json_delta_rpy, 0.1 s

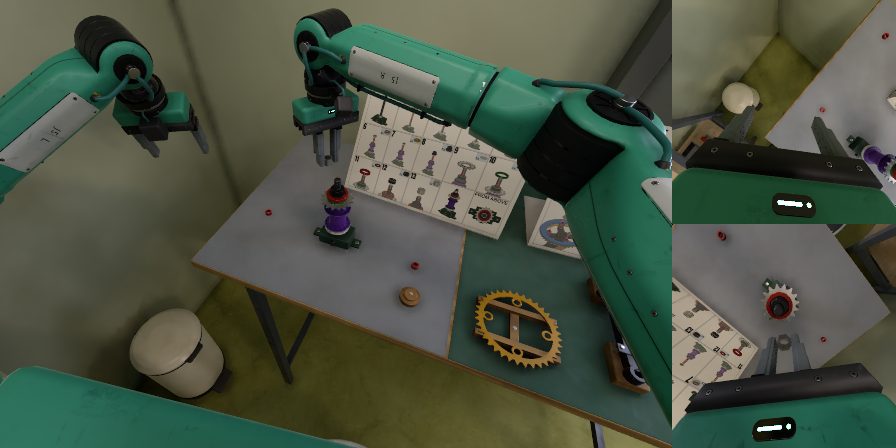R 630 140 212, -1 -1 -100, -66 75 0, 21. L 582 436 223, 32 12 -94, 35 -94 0, 86. Base. Camera 134 19 561, 67 14 -73, 20 -98 0

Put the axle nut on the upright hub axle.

{"right": {"position": {"x": -3.7, "y": -4.2, "z": -0.8}, "grip": 0.00}}
